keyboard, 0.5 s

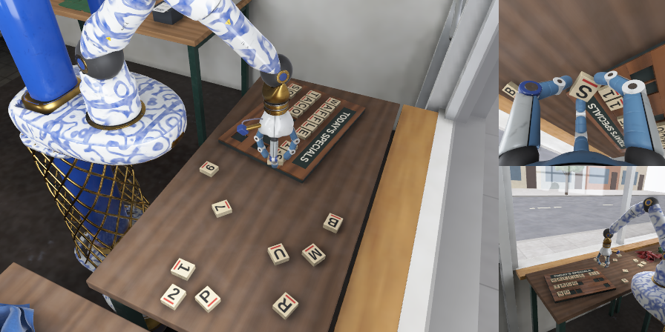R 74 698 763, 4 100 -7, 16 6 99, 41, tips 0 -25 145, 28 14 146, -26 13 146. Base. Camera 777, 0 69 72, 100 0 0

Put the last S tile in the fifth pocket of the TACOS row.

> d29 f6 w137 k2 e15 x15
